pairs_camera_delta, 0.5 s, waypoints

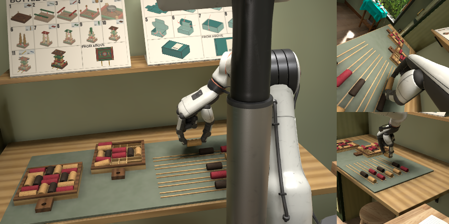R 91 95 1225, 4 86 51, -99 10 -9, 27, tips 21 33 176, 22 100 178, 9 62 93, -14 58 83, -30 57 75. Base. Camera 629, -6 -93 -36

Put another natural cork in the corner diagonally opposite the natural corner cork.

position x=-112 y=-13 z=+47 rotation rx=+4.5 ry=-0.3 rz=+0.9 grip=-13 thumb thumb_x=+1 thumb_y=+4 thumb_z=-1 index index_x=+1 index_y=-5 index_z=-1 middle middle_x=+0 middle_y=+2 middle_z=-3 ring ring_x=-1 ring_y=+2 ring_z=-3 little little_x=+0 little_y=+1 little_z=-1 | base forward=+0 left=+0 turn_left=+0.0
